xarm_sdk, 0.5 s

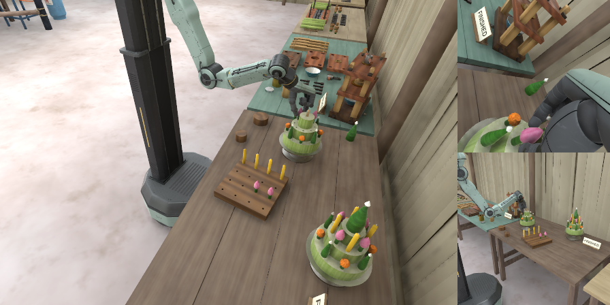R 684 54 211, 18 -6 -98, 61 79 6, 11, tips 20 36 148, 21 79 150, 8 53 78, -13 51 71. Base. Camera 864 -994 847, -34 67 -66, 88 47 2
arm.set_servo_cartesian([684.4, 54.0, 211.0, 176.6, 10.3, 141.8])
arm.set_gripper_position(82)
arm.move_thumb(19.5, 35.7, 148.4)
arm.move_index(21.0, 79.1, 149.6)
arm.move_middle(8.4, 52.9, 78.4)
arm.move_ring(-13.2, 50.6, 70.6)
base.move(0.0, 0.0, 0.0)

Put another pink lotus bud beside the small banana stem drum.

arm.set_servo_cartesian([684.1, 53.0, 224.3, 176.6, 10.3, 141.8])
arm.set_gripper_position(125)
arm.move_thumb(19.5, 30.8, 148.4)
arm.move_index(20.0, 80.7, 149.6)
arm.move_middle(7.5, 52.0, 88.6)
arm.move_ring(-13.1, 48.4, 78.8)
